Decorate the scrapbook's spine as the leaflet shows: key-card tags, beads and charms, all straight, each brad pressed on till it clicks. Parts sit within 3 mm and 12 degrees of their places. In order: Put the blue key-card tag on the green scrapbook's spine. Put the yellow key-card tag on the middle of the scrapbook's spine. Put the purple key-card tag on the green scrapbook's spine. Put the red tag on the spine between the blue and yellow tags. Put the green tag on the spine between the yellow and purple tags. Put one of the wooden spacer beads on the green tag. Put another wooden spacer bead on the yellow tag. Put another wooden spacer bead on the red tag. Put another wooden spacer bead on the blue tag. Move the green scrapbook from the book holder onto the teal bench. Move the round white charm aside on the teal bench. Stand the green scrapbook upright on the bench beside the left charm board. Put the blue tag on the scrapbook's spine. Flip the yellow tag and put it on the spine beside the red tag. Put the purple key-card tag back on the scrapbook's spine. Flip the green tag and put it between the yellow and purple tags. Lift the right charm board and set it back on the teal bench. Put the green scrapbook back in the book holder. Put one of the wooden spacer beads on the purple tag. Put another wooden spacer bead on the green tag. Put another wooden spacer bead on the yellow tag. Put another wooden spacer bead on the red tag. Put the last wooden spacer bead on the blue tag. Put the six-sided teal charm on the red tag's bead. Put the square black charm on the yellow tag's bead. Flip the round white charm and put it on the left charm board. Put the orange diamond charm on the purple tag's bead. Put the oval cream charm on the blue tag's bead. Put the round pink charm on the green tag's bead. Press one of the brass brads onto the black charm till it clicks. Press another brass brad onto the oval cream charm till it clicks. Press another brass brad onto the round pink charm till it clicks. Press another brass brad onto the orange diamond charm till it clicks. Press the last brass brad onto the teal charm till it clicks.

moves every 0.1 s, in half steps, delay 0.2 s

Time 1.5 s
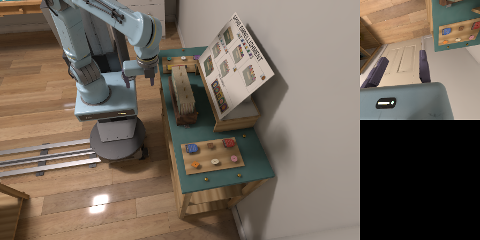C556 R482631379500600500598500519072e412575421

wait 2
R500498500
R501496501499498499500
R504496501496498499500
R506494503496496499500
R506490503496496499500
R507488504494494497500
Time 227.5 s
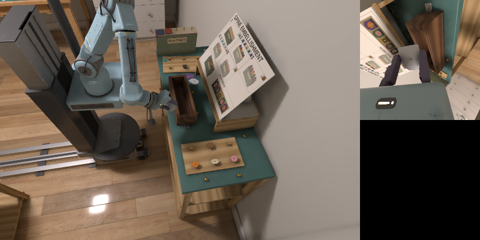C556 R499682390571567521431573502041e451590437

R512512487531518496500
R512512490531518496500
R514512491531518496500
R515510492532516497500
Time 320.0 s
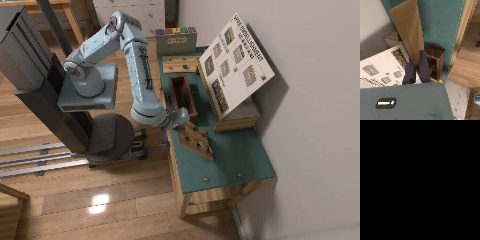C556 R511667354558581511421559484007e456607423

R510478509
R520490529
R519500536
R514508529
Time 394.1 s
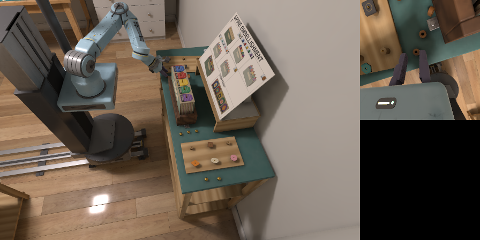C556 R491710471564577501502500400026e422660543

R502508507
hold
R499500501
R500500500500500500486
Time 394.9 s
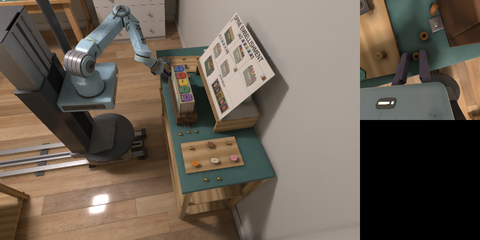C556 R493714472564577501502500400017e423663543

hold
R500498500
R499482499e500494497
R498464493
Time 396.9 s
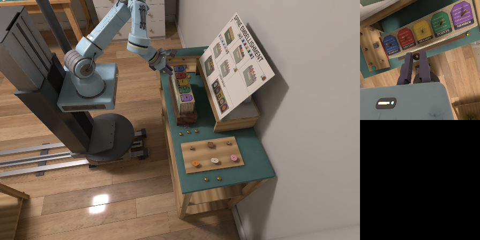C556 R501664425564577501502500400015e451621504

R542504424e542504424
R533508440e533508440
R522510458
R513512474
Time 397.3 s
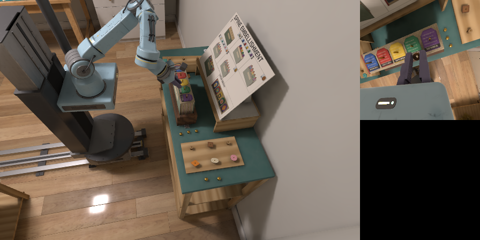C556 R511664406564577502502500400015e463621485

R507508490
hold
hold
R500500500
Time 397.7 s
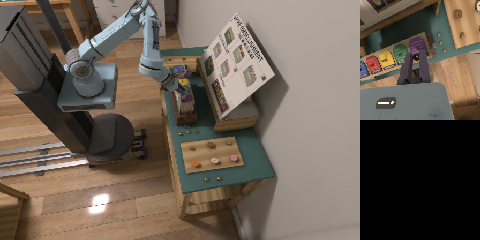C556 R514667399564576501502500400015e466622479

R503500500
R513500501
R521502503
R520506505
R511510502
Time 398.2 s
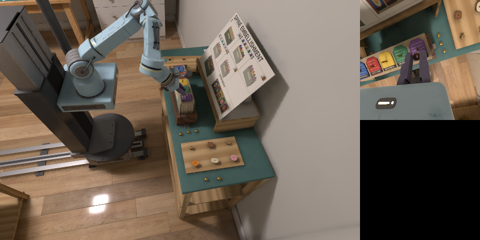C556 R515666399565576501502500400015e467622479

R506512500
R501512499
R500516500
R500518500
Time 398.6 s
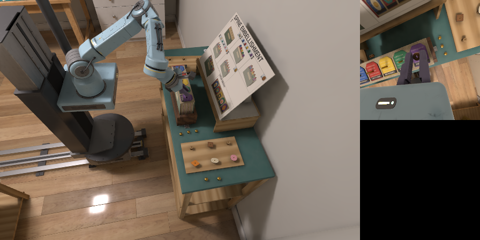C556 R518668400564576501502500400015e468624479

R500520500
R500518500
R500512500
hold
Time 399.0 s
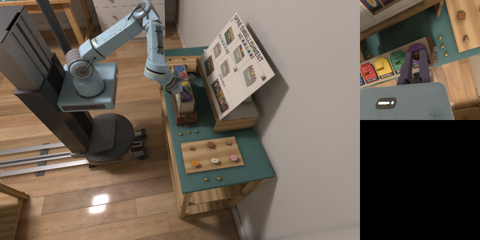C556 R518672400565576501502500400015e469626479

hold
R500500500500500500510
R500500500500500500507
hold
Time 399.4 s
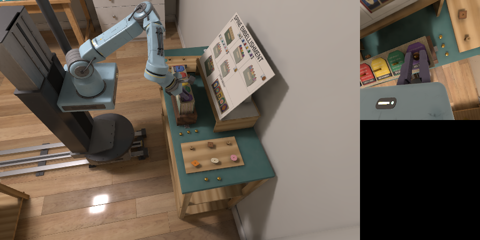C556 R518674400565576501502500400015e469626479

hold
R500496500
R500482497e499496499
R497466500e493488502
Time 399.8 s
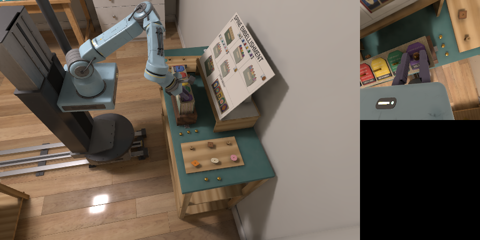C556 R518674400565576501502500400022e469626479

R485460522500502500500
R473464551500506497504
R461476575500508494500
R454490588498510493500e446504600
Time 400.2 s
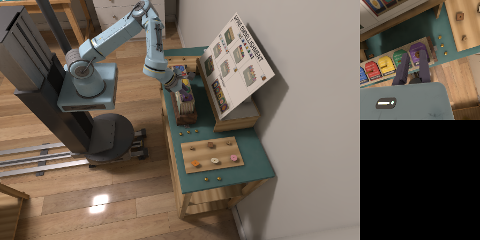C556 R517668401564576501501500400022e467624481

R451496596498510493500e440516610
R453498596498512493500e434522608
R453502596498512493500e424528610
R453508596498512493500e418538607
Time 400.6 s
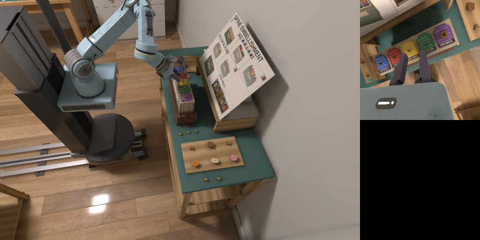C556 R508664420568573496495499400026e455623501

R458518594500514492500e415552599
R462528592500514492500e411566597
R471548588498512493500e416582589
R481564577498512493500e424596577
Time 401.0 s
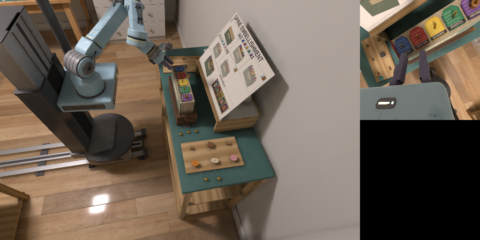C556 R498666440572569488485499401026e438631525

R493582564500512492500
R504592549500512492500
R512596538498510493500e463604531
R514594532498508496500e471604523
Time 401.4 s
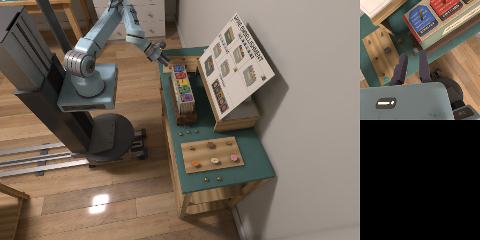C556 R493679457574564481475500403026e421651541

R512582525500506497500
R511568518500504497500
R506546514
R505532510
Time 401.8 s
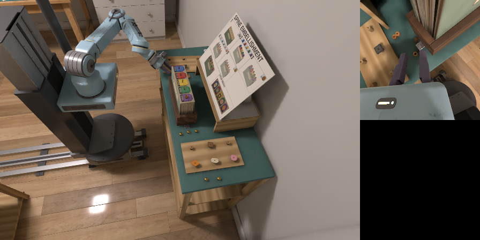C556 R496700464575561475468500405026e415672546

R502514504
hold
hold
R511514497
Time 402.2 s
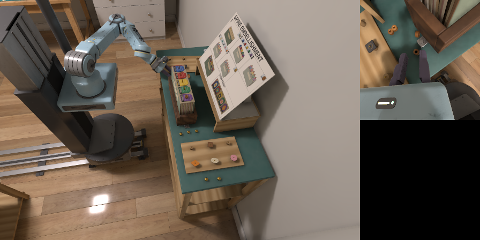C556 R497707466575561474468500405026e412679547

R520528493e518534492
R520532493e515538492
R513526498e507526495
R507516504e500510500
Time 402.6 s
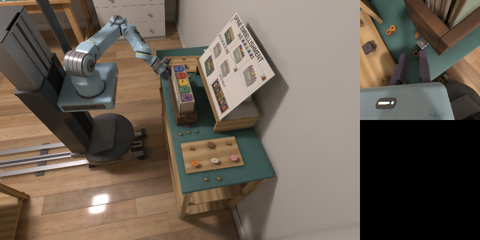C556 R499710466575561474468500405026e414682546

R505510507
hold
hold
R500500500500500500486
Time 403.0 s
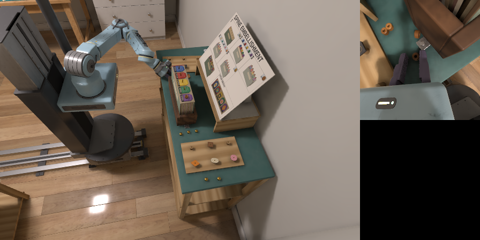C556 R501714466575561474468500405026e415686545

hold
hold
hold
R500500500500500500495
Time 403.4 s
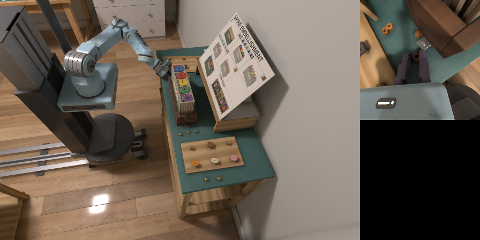C556 R501714466575561474468500405014e415685546

hold
R500496500
R499484499
R494468497
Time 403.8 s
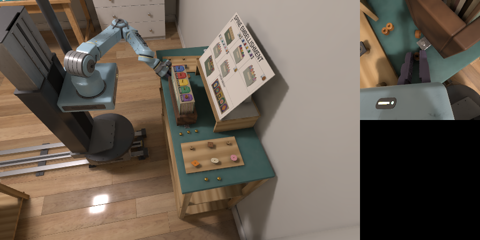C556 R501714466575561474468500405014e415685546

R487448494500498500500
R478430488
R472420483500496500500e504432498
R468414482500492500500e507428495
